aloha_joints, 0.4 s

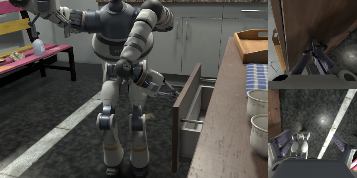R joints 157 41 84 92 119 106 -125, 424 -196 346, 0 0 -100, 0 -100 0, 120. L joints 142 -5 18 69 -66 -89 -117, 504 294 136, -12 85 -52, 21 -49 -85, 0. Torso joints 302. Camera 1493 257 562, -92 -12 -37, -12 99 -3
[2.476, -0.089, 0.318, 1.205, -1.155, -1.550, -2.042, 0.00, 2.739, 0.710, 1.474, 1.612, 2.069, 1.858, -2.189, 1.00, 0.302]

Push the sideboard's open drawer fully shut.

[2.434, -0.010, 0.153, 1.190, -1.274, -1.465, -2.040, 0.00, 2.739, 0.709, 1.474, 1.613, 2.069, 1.859, -2.188, 1.00, 0.302]
